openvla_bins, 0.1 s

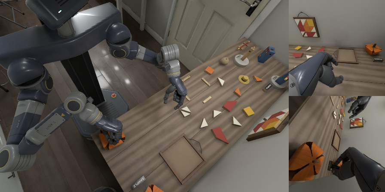R -127 195 645, 5 93 38, 98 -12 16, 4, tips 15 32 124, 16 56 126, 6 45 63, -10 42 56, -22 42 51. L 127 39 711, -36 81 47, -85 -49 18, 24, tips 15 -21 124, 15 -75 126, 6 -44 74, -10 -40 66, -22 -39 60. Base. Camera 802, 8 -47 -88

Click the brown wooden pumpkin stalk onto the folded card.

125 123 130 114 130 126 0 128 128 128 128 128 128 128 128 128 128 128 128 128 128 128 128 128 128 128 128 128 63 128 128 128 128 128 128 128 128 128 128 128 128 128 128 128 128 128 128
